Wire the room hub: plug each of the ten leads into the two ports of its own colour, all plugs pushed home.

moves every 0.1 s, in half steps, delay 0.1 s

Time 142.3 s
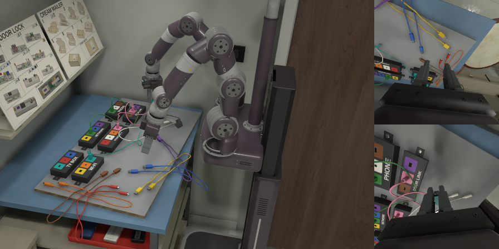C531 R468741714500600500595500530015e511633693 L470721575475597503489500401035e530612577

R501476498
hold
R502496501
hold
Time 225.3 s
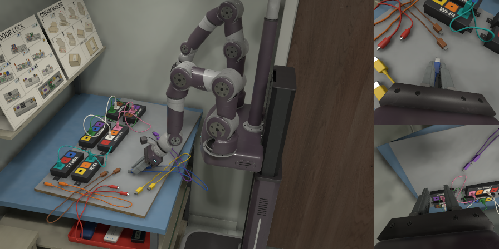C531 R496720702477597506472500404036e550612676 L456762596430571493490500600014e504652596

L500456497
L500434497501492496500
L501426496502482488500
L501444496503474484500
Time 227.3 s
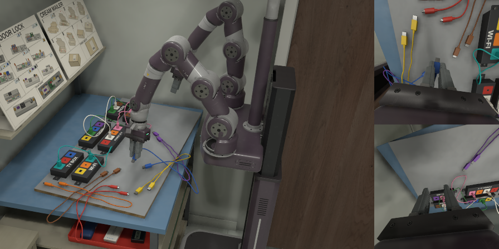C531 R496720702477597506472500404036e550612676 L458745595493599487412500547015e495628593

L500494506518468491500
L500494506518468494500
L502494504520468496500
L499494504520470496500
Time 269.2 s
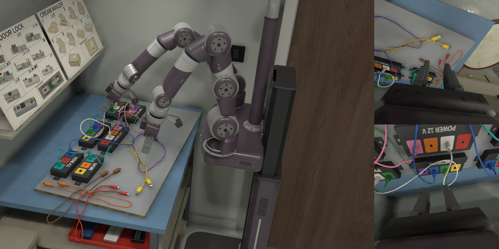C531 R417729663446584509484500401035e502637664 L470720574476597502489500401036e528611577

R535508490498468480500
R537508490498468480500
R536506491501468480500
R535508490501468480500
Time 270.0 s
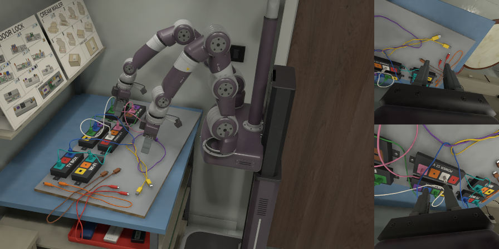C531 R432733659475596491531500405035e502635668 L470720574476597502489500401036e528611577

R535506496508470481500
R534506497509470484500
R535508499510470482500
R537508497511470483500
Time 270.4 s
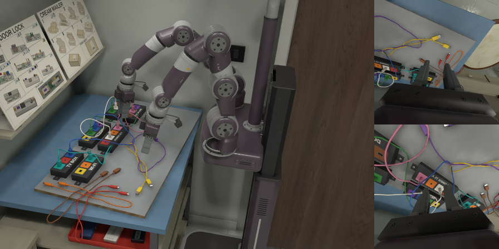C531 R439735659490599494552500415035e501636667 L470720574476597502489500401036e528611577

R534506497513470485500
R534506497513470485500
R533506499513470485500
R533506499514470486500
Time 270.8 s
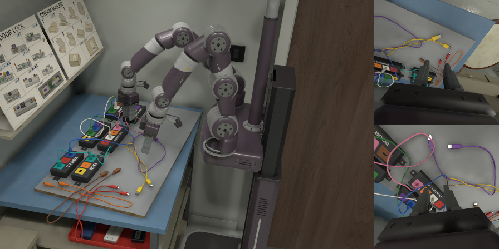C531 R446736658502600502571500429035e500637664 L470720574476597502489500401036e528611577

R531508500516470487500
R531508500516470487500
R530508499516470490500
R530508499518470491500
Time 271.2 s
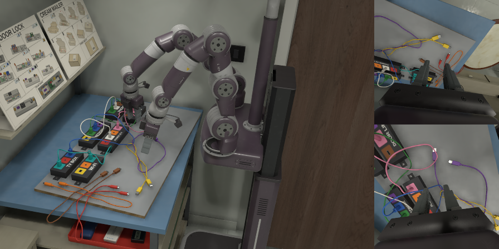C531 R453738658510598515585500448035e500638660 L470720574476597502489500401036e528611577

R531510500518470491500
R530510502518470491500
R528510501518470494500
R527510499520470496500
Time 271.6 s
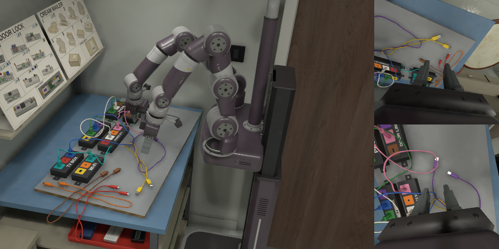C531 R459741658510595531595500469035e501638654 L470720574476597502489500401036e528611577

R528510501520470496500
R528508501518470497500
R527508499520470498500
R526508501520470498500
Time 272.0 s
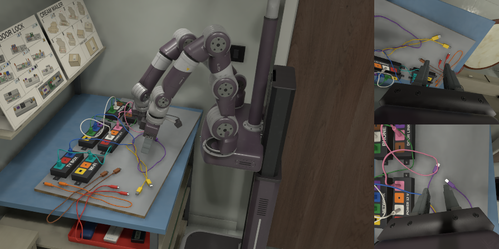C531 R465743658504589546600500492035e504638649 L470720574476597502489500401036e528611577

R526510501518470500500
R524510499519470503500
R525508498520470504500
R524508497520470504500
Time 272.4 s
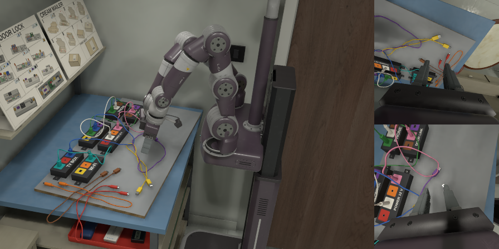C531 R470745658490581558599500516035e507639642 L470721574476597502489500401036e528611577

R524508497519472506500
R525508498519470506500
R524508497518470507500
R524512497516470509500
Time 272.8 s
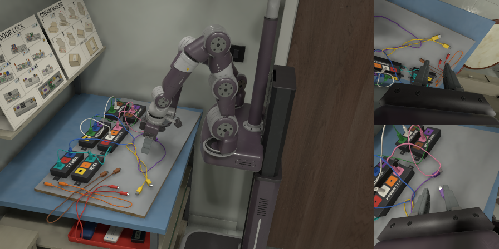C531 R475747657473571565592500538035e511641635 L470721574476597502489500401036e528611577

R523520498516472509500e508528457 Le501500498
R515530497513480506500
R510536498507488504500
R504526501503494503500
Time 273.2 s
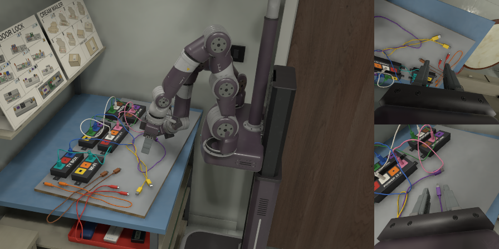C531 R478753656457562566584500554035e512647626 L470720574476597502489500401036e528611577

R502510501
hold
hold
R503498503
hold
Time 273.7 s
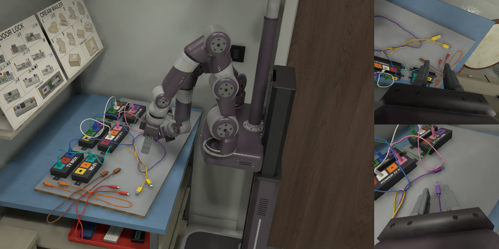C531 R479755656456561566583500556035e512651624 L470720574476597502489500401036e528611577

hold
R503498503
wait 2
R503478503
R503462503
R502490501
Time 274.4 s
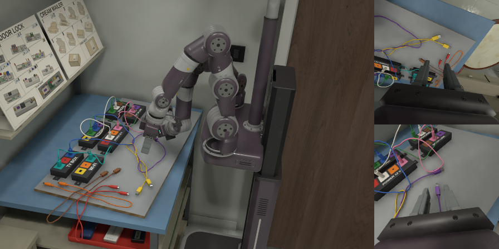C531 R479752656456561566583500556035e513649625 L470721574476597502489500401036e528611577

R502526501
R500528500
hold
R502502501
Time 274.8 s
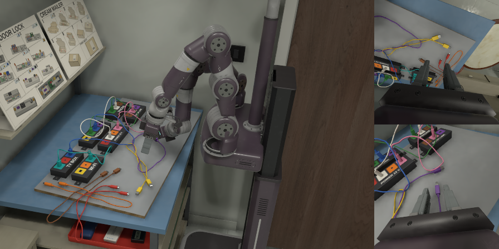C531 R479755656456561566583500556035e512651624 L470721574476597502489500401036e528611577

hold
hold
hold
R495510512496500499486
R491522523
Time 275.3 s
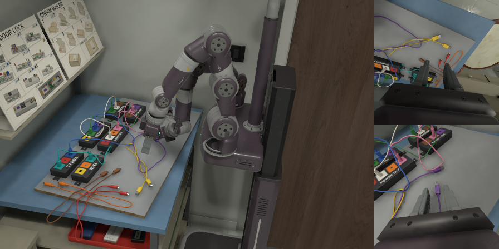C531 R479755656456561566583500556035e512651624 L470720574476597502489500401036e528611577

R489528522497500497500
R493530515
R499522507497500500500
R502510501
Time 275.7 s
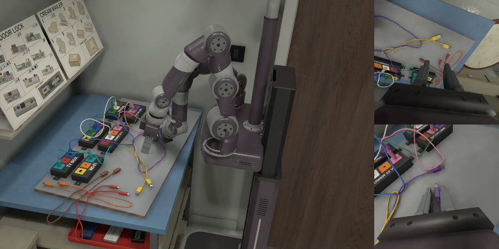C531 R476762660457563565583500555021e507656626 L470720574476597502489500401036e528611577

hold
hold
R502500501500500500478
hold
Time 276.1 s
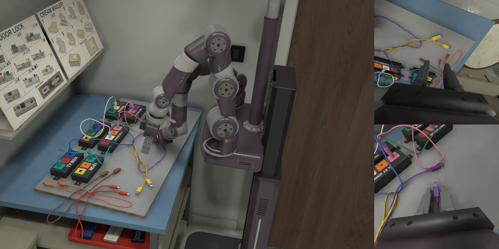C531 R476763660457564564583501555021e507657626 L470720574476597502489500401036e528611577

hold
hold
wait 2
R502480501500500500505
R503456503498502499500
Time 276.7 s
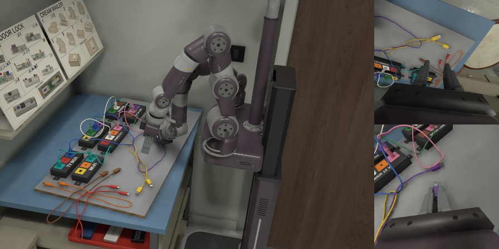C531 R476763660457564564583500555012e507657626 L470720574476597502489500401036e528611577

R503430503494506498500
R506418502490512494500
R507438501483518489500
R507470501478522486500
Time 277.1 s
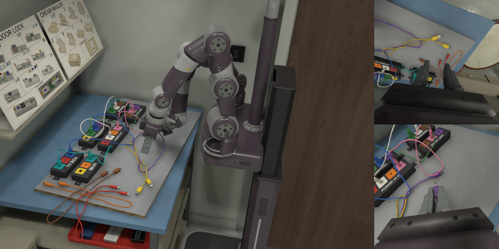C531 R477750660461568563585501552012e512642633 L470721574476597502489500401036e528611577

R506490500473524488500
R507498498472524489500
R507502498472524489500
R507504498472522489500
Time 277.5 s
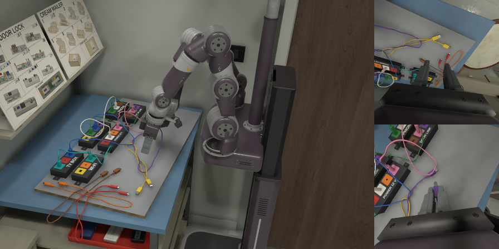C531 R478746659479582554593501536012e513634641 L470721574476597502489500401036e528611577

R505502497472522492500
R507500495471524494500
R505500494471524494500
R504502495471522497500
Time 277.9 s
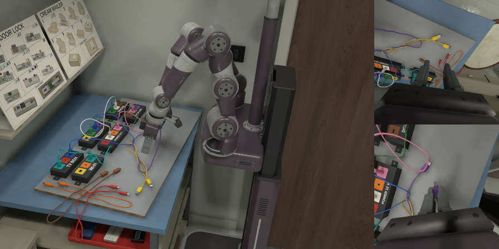C531 R479747658493592538598500518012e512631649 L470720574476597502489500401036e528611577

R504502495473522498500
R505500494472522499500
R504500493470522501500
R502500494470524501500
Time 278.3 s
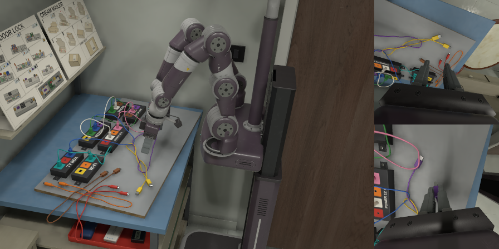C531 R479747657499598518600500501012e511629656 L470720574476597502489500401036e528611577

R502498494470524501500
R502498494471522504500
R501498493471522504500
R501498493471524507500
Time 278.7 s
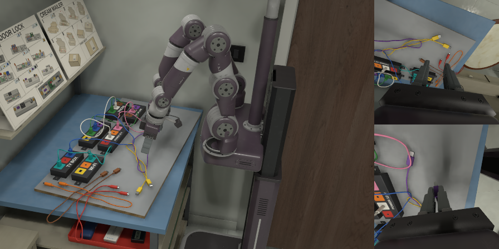C531 R479747655499600496599500483012e511627663 L470720574476597502489500401036e528611577

R497496495472524508500
R496494499475526508500
R492494504478528510500
R489492509482530509500
